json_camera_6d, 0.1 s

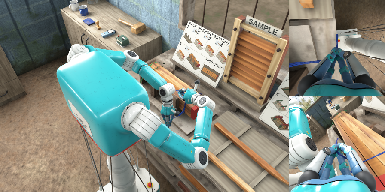R 206 -24 1470, -48 -30 82, 42 74 52, 0, tips 0 -4 125, 7 0 126, 0 4 127, -7 0 127. L 140 163 1511, 8 91 42, -23 42 -88, 0, tips 0 5 125, 6 0 128, 0 -5 127, -6 0 128. Base. Camera 2093, -6 -70 -71
{"right": {"position": [0.206, -0.024, 1.470], "rotation": [0.769, -0.597, 0.228, 0.423, 0.743, 0.518], "gripper": 0.000, "thumb": [0.000, -0.004, 0.125], "index": [0.007, 0.000, 0.126], "middle": [0.000, 0.004, 0.127], "ring": [-0.007, 0.000, 0.127]}, "left": {"position": [0.140, 0.163, 1.511], "rotation": [0.970, 0.025, -0.242, -0.230, 0.423, -0.877], "gripper": 0.000, "thumb": [0.000, 0.005, 0.125], "index": [0.006, 0.000, 0.128], "middle": [0.000, -0.005, 0.127], "ring": [-0.006, 0.000, 0.128]}, "base": [0.000, 0.000, 0.000]}

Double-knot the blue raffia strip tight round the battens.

{"right": {"position": [0.197, -0.024, 1.457], "rotation": [0.714, -0.690, 0.117, 0.537, 0.647, 0.540], "gripper": 0.000, "thumb": [0.000, 0.015, 0.114], "index": [-0.018, 0.000, 0.107], "middle": [0.000, -0.024, 0.111], "ring": [0.020, 0.000, 0.109]}, "left": {"position": [0.140, 0.163, 1.510], "rotation": [0.969, 0.019, -0.247, -0.232, 0.421, -0.877], "gripper": 0.000, "thumb": [0.000, -0.014, 0.114], "index": [-0.025, 0.000, 0.108], "middle": [0.000, 0.025, 0.109], "ring": [0.024, 0.000, 0.110]}, "base": [0.000, 0.000, 0.000]}
